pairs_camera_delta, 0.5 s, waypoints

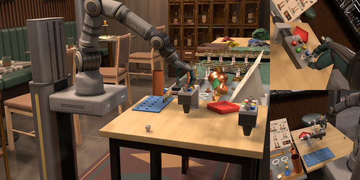R 211 -23 1425, 1 97 25, 99 1 -10, 26, tips 13 20 105, 20 58 105, 5 58 105. Base. Camera 488, -3 -97 -25

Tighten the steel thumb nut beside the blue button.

position x=+2 y=+0 z=+0 rotation rx=-0.9 ry=-63.4 rz=-17.3 grip=-6 thumb thumb_x=+0 thumb_y=+5 thumb_z=+0 index index_x=+0 index_y=-2 index_z=+1 middle middle_x=+0 middle_y=-4 middle_z=+0
